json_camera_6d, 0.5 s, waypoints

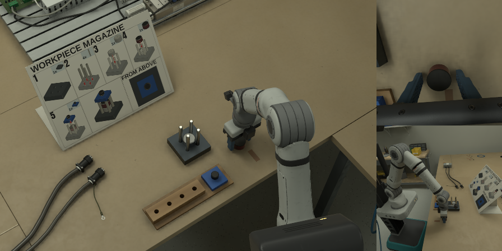R 162 50 1985, -2 55 83, 83 -46 33, 58. Camera 1702, 2 -55 -84
{"arm": {"position": [0.162, 0.050, 1.985], "rotation": [-0.562, -0.698, 0.444, 0.827, -0.459, 0.326], "gripper": 0.058}}

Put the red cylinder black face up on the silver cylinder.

{"arm": {"position": [0.162, 0.050, 1.985], "rotation": [-0.562, -0.698, 0.443, 0.827, -0.456, 0.330], "gripper": 0.018}}
